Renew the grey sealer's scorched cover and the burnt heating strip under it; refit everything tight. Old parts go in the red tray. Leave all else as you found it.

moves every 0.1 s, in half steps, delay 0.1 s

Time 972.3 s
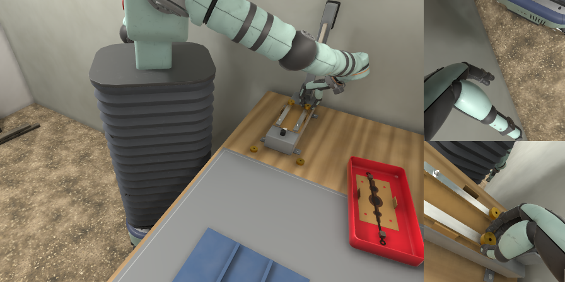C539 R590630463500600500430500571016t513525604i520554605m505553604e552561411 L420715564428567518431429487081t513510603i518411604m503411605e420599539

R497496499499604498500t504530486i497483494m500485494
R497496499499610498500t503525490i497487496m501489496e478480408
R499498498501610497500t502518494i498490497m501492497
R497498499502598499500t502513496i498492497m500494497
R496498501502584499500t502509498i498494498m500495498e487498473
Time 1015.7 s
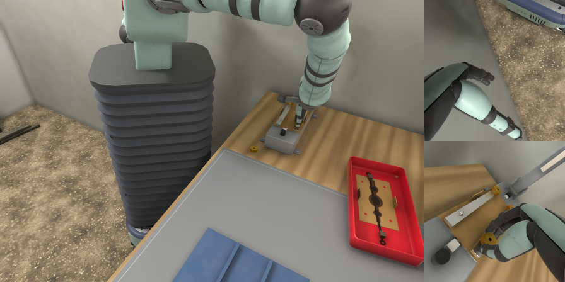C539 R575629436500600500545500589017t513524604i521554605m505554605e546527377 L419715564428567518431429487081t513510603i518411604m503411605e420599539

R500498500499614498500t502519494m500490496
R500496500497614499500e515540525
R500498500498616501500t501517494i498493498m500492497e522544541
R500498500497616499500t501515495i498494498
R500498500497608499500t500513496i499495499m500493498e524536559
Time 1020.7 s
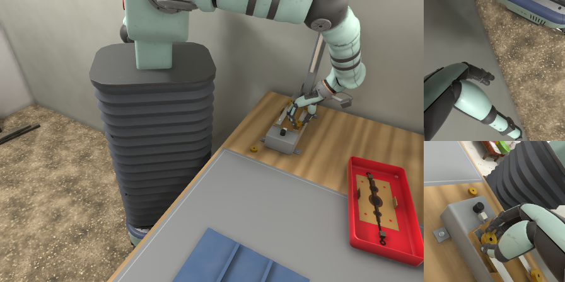C539 R575630436500600499403500526015t513526604i520554604m502553604e557535405 L420715564428567518431429487081t513510603i518411604m503411605e421599539

R496496501502612499500t503532485i498483494m504488495
R496496501502614499500t500526488i499486495m504490496
R497496499500616500500t499521492i499490497m501492497
R498496501500614500500t498515495i498493498m501495498
R498498501502614499500t499511497i499495499m501496499
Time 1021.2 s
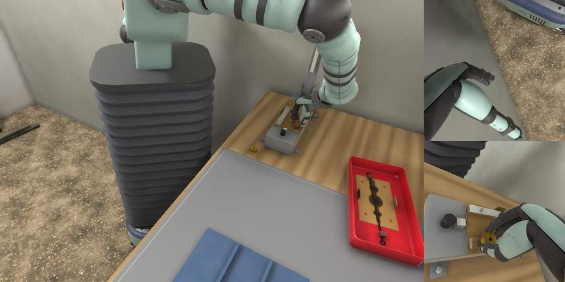C539 R575630436500600499475501597016t513525604i521554605m505555605e550532382 L419715564428567518431429487081t513510603i518411604m503411605e421599539

R498498501502614499500t500508498i499496499m500497499
R501496502502612499500
R501498502499612498500t502512496i498494498m500494497
R500498500497612499500t503517495i498493498m500492497
R502498499497614499500t503521493i498491497m500491497
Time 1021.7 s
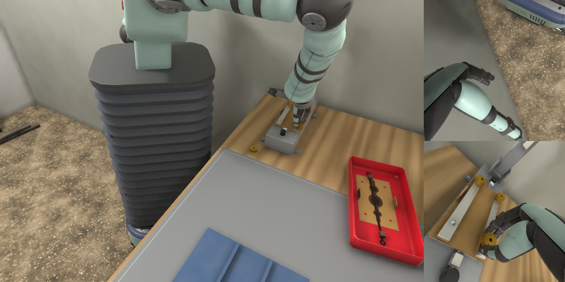C539 R574629437500600500574500568017t511524604i520554605m505555605e547526378 L419715564428567518431429487081t513510603i518411604m503411605e421599539

R502498499499612498500t504526490i498488496m499489496
R501498497499612498500m499489495e519546538
R501498497498612501500t504525490
R501498497498608501500t503523491i498489496m500490496e525532561
R499498498497582499500t502521492m500492497e515530546
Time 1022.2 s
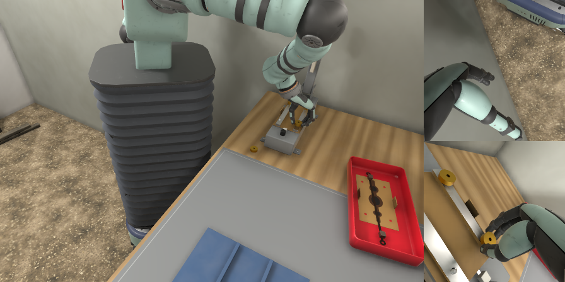C539 R575630437499600501595501468016t513525604i520554605m505554604e551536386 L419715564428567518431429487081t513510603i518411604m503411605e421599539

R499498503497552499500t502520493i498490497e486570496
R497498505500538500500t502519493i498491497m500493497e446634457
R499498496500530500500t503516495i498492498e429642456
R499498492499516498500t505514495i498491497m500490496e453582480
Rt504517494m500491497e483526493
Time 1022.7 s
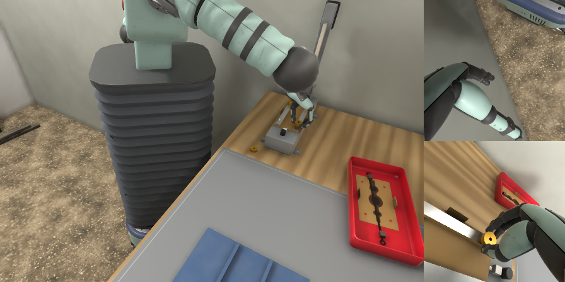C539 R575630437499600500572501431017t512525604i520554605m505554604e544560385 L419715564428567518431429487081t513510603i518411604m503411605e421599539

R499498498499500498500t501518494m500493498
Rt501521493i498489497m500492497
R499498496500496500500t501512496i499494498m500495498
R499498498500488500500t500501500i500499500m500499500
R499498498500474500500t500499500i500501500m500501500
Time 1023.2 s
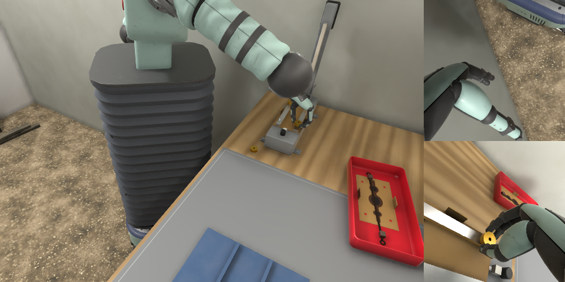C539 R575630437500600500573500432017t514524604i520554605m505554605e542563384 L419715564428567518431429487081t513510603i518411604m503411605e421599540

R499498498500452500500t500499500i500502500m500502500
R499498498500428500500t500498500i500502500m500503500
R499496498502404499500t500498500i500503500m500503500e482446441
R500496500502388499500t499498500
R500496500502384499500
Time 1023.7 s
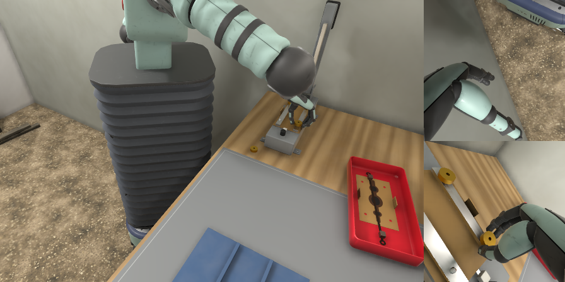C539 R575630436500600499599500489024t514521605i520558605m505558605e539556374 L419715564428567518431429487081t513510603i518411604m503411605e421599539

R498496501501382502500t499498500m500501500e492426463
R498496501501382502500
R499496503503382501500m500501500e538408525
R501496504504382501500
R504494501502384499500
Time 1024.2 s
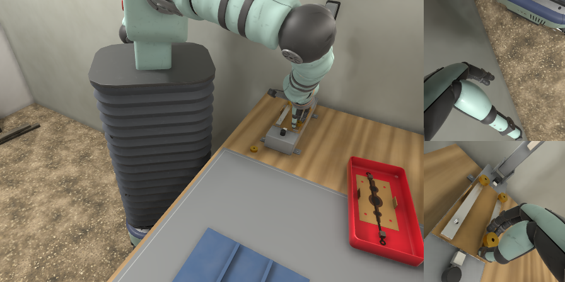C539 R574630437500600499555501584027t513519605i520559605m505559605e540537369 L419715564428567518431429487081t513510603i518411604m503411605e420599539

R508490497501384497500e567438619
R506490498500384500500e541486585
R499494498497384503500e525524557
R496496495496384501500e516538541
R498498494497384499500e516542547
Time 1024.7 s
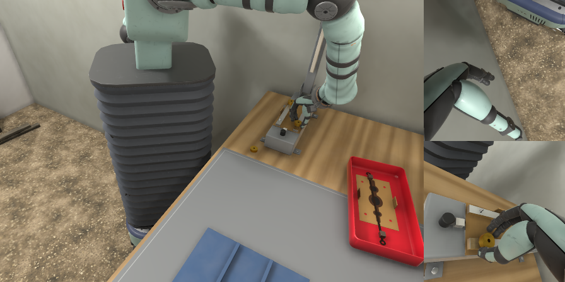C539 R575630437500600501451499587028t513519605i520559605m505559605e554526392 L419715564428567518431429487081t513510603i518411604m503411605e421599539

R499498496498382501500i500501500
R500496500498384501500e517524577
R501496502497392499500
R499496503497410499500e508506556
R499496503498438501500e502504531
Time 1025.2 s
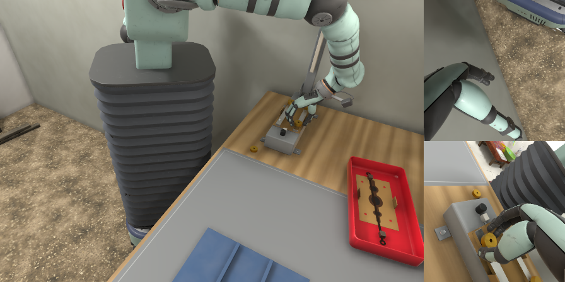C539 R575630436500600501400500501028t513519605i520560605m505559605e558533408 L420715564428567518431429487081t513510603i518411604m503411605e421599540

R500496500498470501500
hold
hold
hold
R497498499499502498500t500505500i500495500m500496500
R497498499499504498500
